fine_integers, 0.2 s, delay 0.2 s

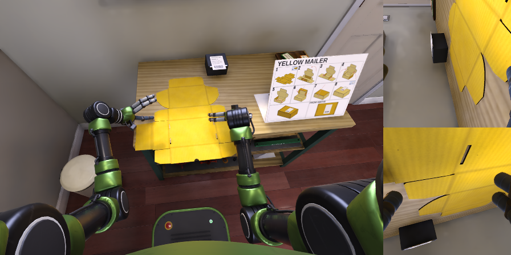R 584 -193 45, 56 35 -75, -27 94 23, 100, tips 0 -59 145, 12 58 146, -12 58 146. L 617 136 92, 41 -89 -21, 0 22 -97, 126, tips 0 77 145, 12 -74 147, -12 -74 147. Base. Head -5 59. Camera 101 -6 759, 51 -5 -86, -9 -100 0
58376,-19341,4486,-2392,24509,4096,10003,0,-5919,14541,1152,5794,14645,-1151,5794,14645,61703,13621,9209,-3758,21847,-17385,12610,0,7653,14485,1152,-7404,14655,-1151,-7404,14655,0,0,0,-886,10296

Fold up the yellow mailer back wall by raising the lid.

51523,-10453,4960,-2445,23102,3292,10039,0,-5888,14521,1151,5830,14639,-1152,5830,14639,64463,17304,9509,-3010,19706,-20758,12610,0,7556,14491,1151,-7410,14652,-1151,-7410,14652,-3,-5,-3,-881,10296
